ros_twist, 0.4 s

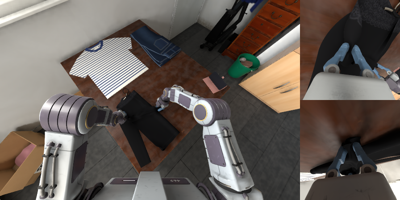R 426 -63 637, -21 28 -94, -88 -47 5, 15. L 363 177 664, 32 -11 -94, 68 -66 31, 6. Base. Head 0 69. Camera 216 0 1329, 36 0 -93, 0 -100 0

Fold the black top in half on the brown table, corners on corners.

right_twist: {linear: {x: -0.014, y: -0.008, z: -0.002}, angular: {x: -0.05, y: 0.10, z: 0.03}}
right_gripper: {position: 0.002}
left_twist: {linear: {x: 0.000, y: 0.000, z: 0.000}, angular: {x: 0.00, y: 0.00, z: 0.00}}
left_gripper: {position: 0.007}
cmd_vel: {linear: {x: 0.000, y: 0.000}, angular: {z: 0.000}}
head: {pan: 0.00, tilt: 0.00}
